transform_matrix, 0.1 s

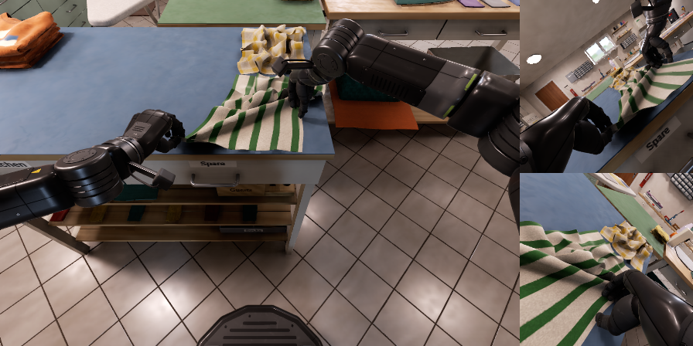R 635 -100 877, -6 -2 -100, 96 26 -6, 30, tips 15 24 124, 21 70 125, 4 70 125, -13 70 122, -27 72 109. L 512 188 891, 51 -14 -85, -82 22 -53, 0, tips 14 -44 122, 21 -55 125, 4 -56 124, -12 -52 122, -27 -54 109. Base. Head 0 49. Camera 120 1 1306, 58 0 -81, 0 -100 0
right matrix: -0.257 0.964 -0.061 0.635 0.966 0.257 -0.017 -0.100 -0.001 -0.063 -0.998 0.877; gripper: 0.030; thumb: 0.015 0.024 0.124; index: 0.021 0.070 0.125; middle: 0.004 0.070 0.125; ring: -0.013 0.070 0.122; little: -0.027 0.072 0.109
left matrix: -0.259 -0.819 0.511 0.512 -0.966 0.219 -0.139 0.188 0.002 -0.530 -0.848 0.891; gripper: 0.000; thumb: 0.014 -0.044 0.122; index: 0.021 -0.055 0.125; middle: 0.004 -0.056 0.124; ring: -0.012 -0.052 0.122; little: -0.027 -0.054 0.109
base: 0.000 0.000 0.000
head: -0.001 0.850

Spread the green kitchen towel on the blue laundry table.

right matrix: -0.257 0.966 -0.010 0.635 0.966 0.257 -0.009 -0.100 -0.006 -0.012 -1.000 0.888; gripper: 0.031; thumb: 0.015 0.025 0.124; index: 0.021 0.072 0.126
left matrix: -0.259 -0.820 0.511 0.512 -0.966 0.220 -0.138 0.188 0.001 -0.529 -0.849 0.891; thumb: 0.016 -0.049 0.120; index: 0.021 -0.049 0.123; middle: 0.004 -0.055 0.124; little: -0.027 -0.055 0.109
